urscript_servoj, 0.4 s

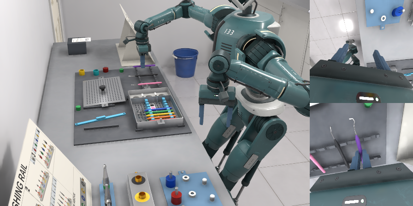R joints 97 76 -107 105 -91 81 -152, 413 -400 53, 0 0 -100, 1 -100 0, 9. L joints 135 100 -115 122 -86 111 -86, 293 442 173, 0 0 -100, 94 -34 0, 75. Torso joints 389. Base. Camera 660 1443 785, -15 -88 -46, -99 17 -1
servoj([1.6998, 1.3223, -1.8591, 1.8292, -1.5820, 1.4078, -2.6445]) # right
rq_move(235) # right
servoj([2.3586, 1.7510, -1.9988, 2.1255, -1.4932, 1.9356, -1.4985]) # left
rq_move(81) # left
set_torso([0.389])
set_base([0.000, 0.000, 0.0000])

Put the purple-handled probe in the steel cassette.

servoj([1.7842, 1.1750, -1.8553, 1.9501, -1.5259, 1.4641, -2.3883]) # right
rq_move(241) # right
set_base([0.000, 0.000, 0.0002])
